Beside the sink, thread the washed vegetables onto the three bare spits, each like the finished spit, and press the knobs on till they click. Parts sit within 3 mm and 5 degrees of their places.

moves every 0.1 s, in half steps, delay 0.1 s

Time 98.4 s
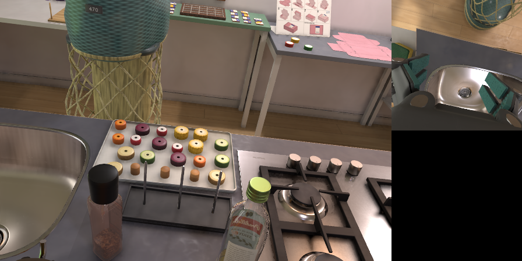C534 R357619457500600500599500490112e363452506

hold
B499500504
B495500514
B490500527
R504498502 B485499541
R506498501 B481499553
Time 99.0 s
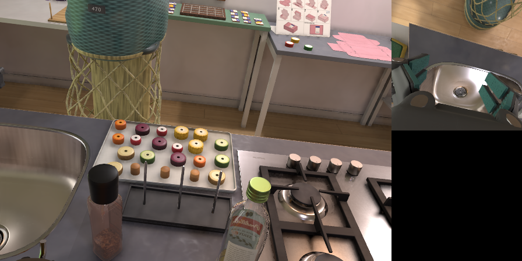C534 R366619456500600500600500495112e366452506

B478499561
B476499567
B474498572
R501498502 B473498574
B474498571
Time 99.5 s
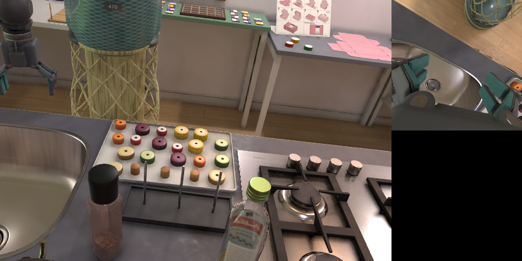C534 R403619458500600500598500521112e390453506

B475498567
B478499561
B481499551
B485499541
R499500498 B489499530
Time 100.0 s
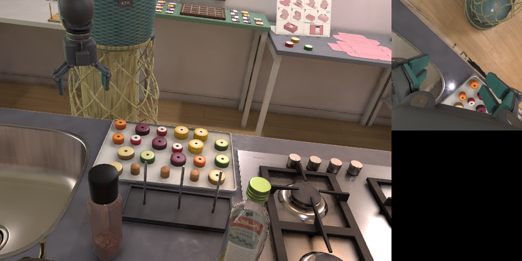C534 R435619468500600500591500542112e413452512

B494500516
R496502498
hold
hold
R501498502
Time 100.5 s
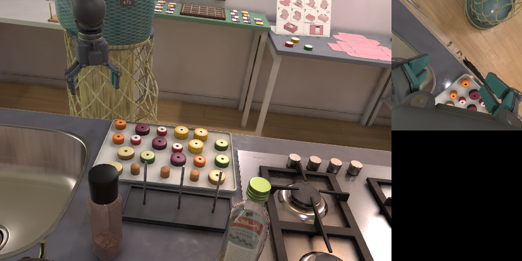C534 R440619471500600500589500546112e418453515

hold
hold
hold
R500498497497508500500
R502494496494516499500
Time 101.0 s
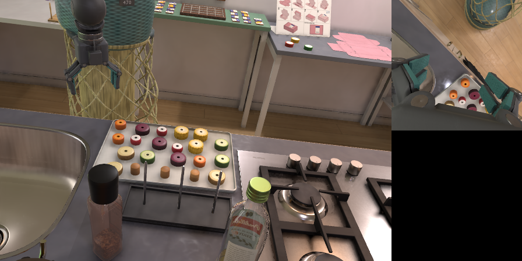C534 R440619470500600499589500545112e417452515

R504492492490524497500
R504490489489532496496
R503488488489536496500
R503490488488536494495
R504490489488536494500
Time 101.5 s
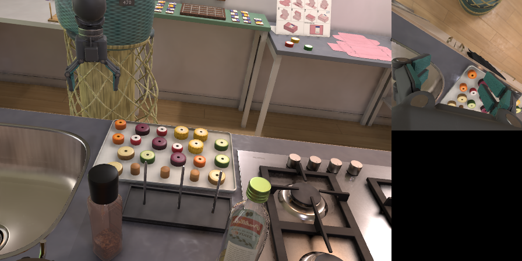C534 R441617468502599490598500519107e422451520

R504490489490534493500
R505488486488534491500
R505488486488534491497
R503490488490534490500
R504490489490534490500
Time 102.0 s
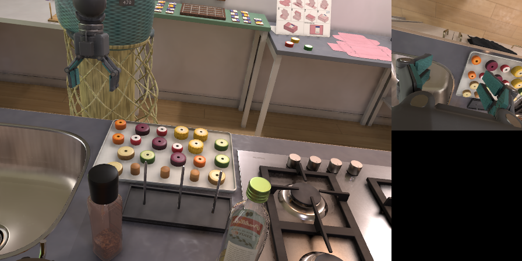C534 R442614464505598478599492487103e426449525

R504490489489534488500
R504490489489534488497
R503488488490534487500
R505488486489534486500
R505490486489534486500
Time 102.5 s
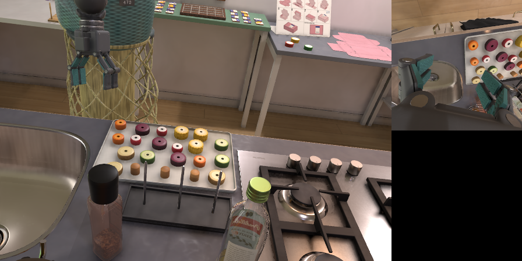C534 R443611461507594467587478456100e427448528

R503490488491532484497
R504488489491532484500
R504488489490532483500
R504490489491532482500
R503490488491530482497
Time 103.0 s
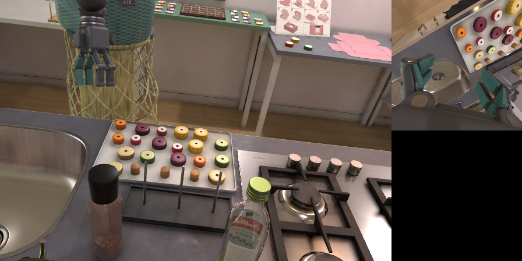C534 R444608457509589456565461435097e422447527

R505490486491530482500
R505490486492530479500
R503490488492530479500
R503490488492530479497
R504490489492530479500
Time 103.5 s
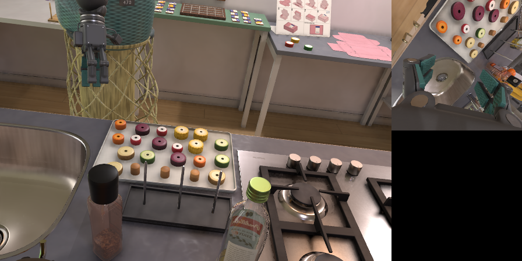C534 R445605454511584446535446424092e409447520

R506488491492528479500
R503488488492528476500
R503488488492528476497
R502490486492528476500
R506490488491526474500
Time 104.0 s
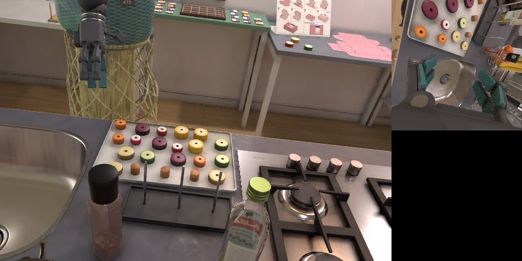C534 R446602450513577437501436423089e394450511

R506490488492524473500
R503490488492526473497
R503488488492526473500
R506488488494524472500e456528468
R506490488493522470500e457530467
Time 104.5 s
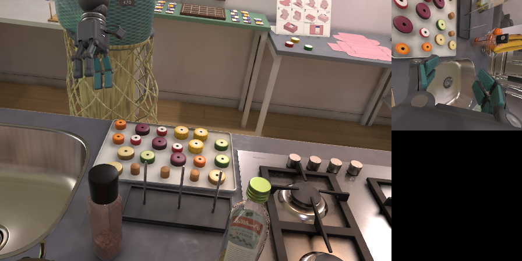C534 R447599447514568429466436431085e379456501

R504490489491522472497e457534467
R502490489493522470500e459536469
R503490488493522470500e461534469
R504488489493522470500
R504488489494520469497
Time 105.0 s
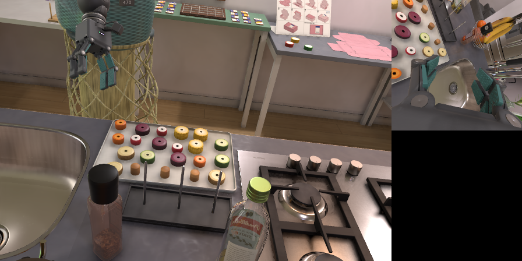C534 R448596443516559421436445446082e368465492

R504490489493520468500
R504490489493518468500
R503490488493518468500
R506488488493518468497
R504490489493516468500
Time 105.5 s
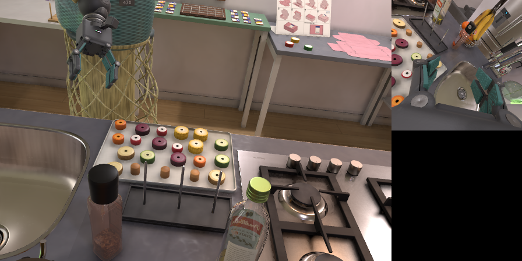C534 R449593440517549415413466463077e358476485

R504490489492516466500
R504490489493516465500
R503492490495514466500e480536480
R502494493495510474500
R502496496496508481500
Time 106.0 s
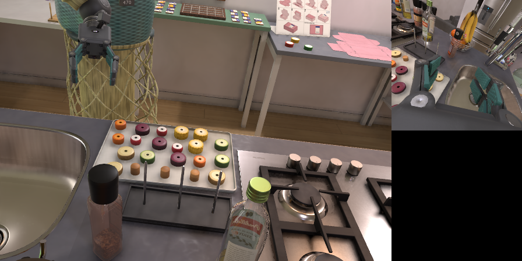C534 R450591437519539410403494477076e352487478

hold
hold
R501500502
hold
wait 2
R516502501499492498500
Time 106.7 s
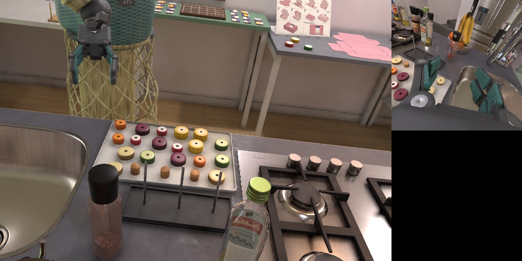C534 R450590437518537409402500480076e351490477

R532502503499484498500
R550506503499476498500
R564506502498468497500
R570506503498464497500
R570506503496464495500
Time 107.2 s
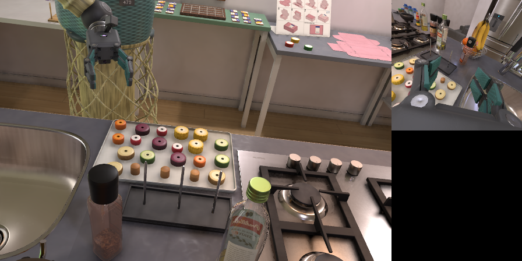C534 R462592437537534414408501461076e351492475

R570506503496464495500e502522489
R572504503496464495500e502522489
R571502504495464494500e499528486
R570502503494464495500
R570502503494464495500
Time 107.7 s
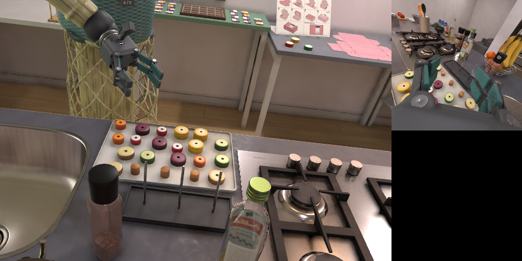C534 R480593437562530427424502436076e353498472

R568502504492464493500
R561504504494464492500
R551508504494464492500
R532510503494470495500
R516514501495480496500
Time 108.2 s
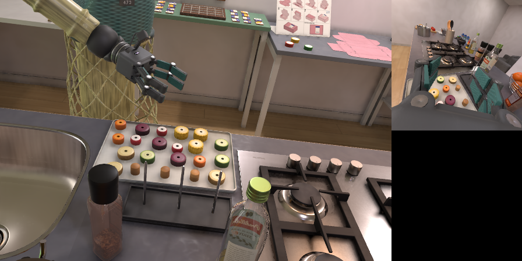C534 R498594438585521452451501413076e352511466

R507508502498488497500
hold
hold
hold
hold
R505510506500496507497
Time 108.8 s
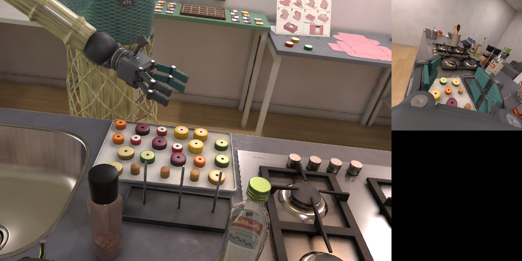C534 R499596438589519458457500410076e348518465

R508522514501492514493
R514534522502486523500e539458505
R518544527503482530500
R519546531503480533497
R520544533503480533494
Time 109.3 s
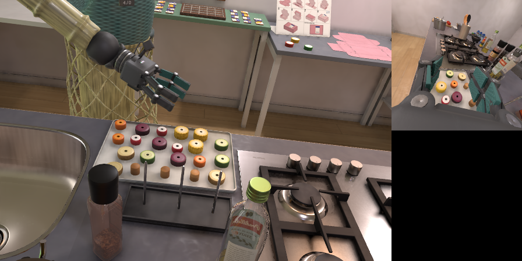C534 R502603443588534467467495406069e356510465

R522540536503478530500
R523536540503476530497
R522534539504476532500
R521534537506476531497
R516542528505474529500
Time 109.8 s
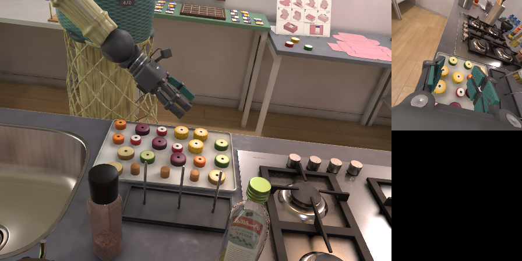C534 R507614452580559486489491401060e373499468

R508550517505474529500
R500550507506474528500
R501542504507474525497
R500530503506478521500
R500520503504486515500e517518492
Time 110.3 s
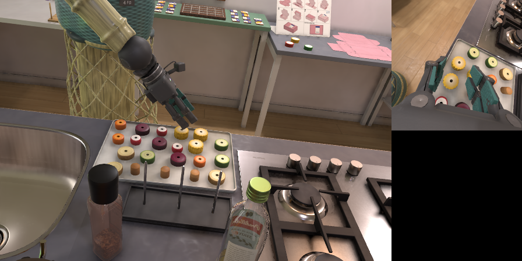C534 R510625457564577505513496401055e386501467

R501510502500492507500e506510495
hold
R500500500500500500500
hold
hold
R498506501
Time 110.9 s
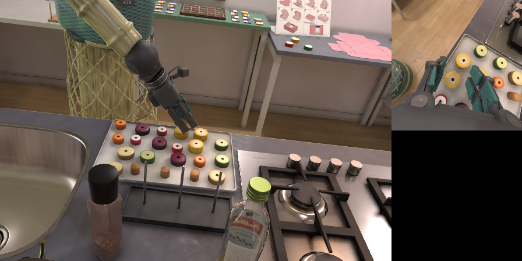C534 R510629457556582513523500403054e388504465

R497514502
R498522501
R501524502
R501520502
R500512500
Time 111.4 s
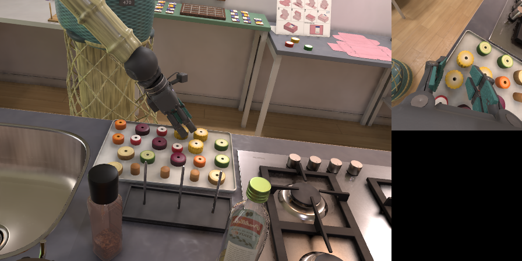C534 R509634457556582513523500403054e389506464

R500506500
hold
hold
R500500500501500502486
hold
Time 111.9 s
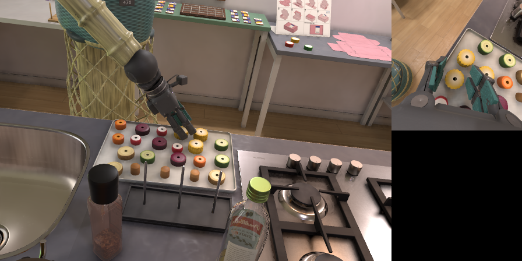C534 R509635457556582513523500403054e389508464

R501498502500500500500
hold
hold
R500500500
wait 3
R497488492
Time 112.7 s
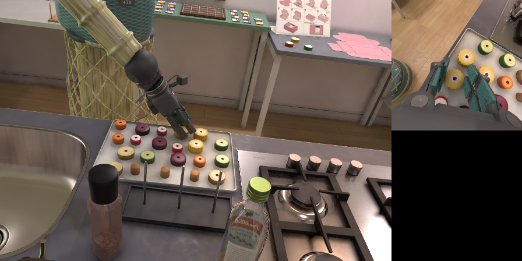C534 R509635457556582513523500403041e389508464

R489478478
R478466454500502500500
R468462431500504500500
R463460418500504500500e442508496
R460460415500504500500e442512496
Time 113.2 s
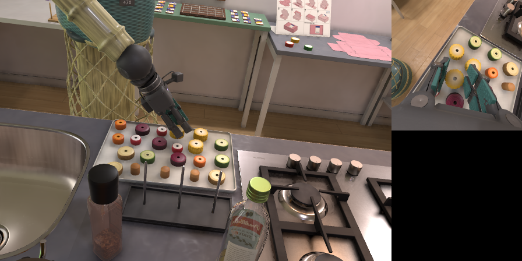C534 R505629448556582512521500402041e382507464

R461460412500506500500e452508499
R462458413500508500500e460506500
R463458415500508500500e466504501
R465458414498506501500e473506501
R466458413
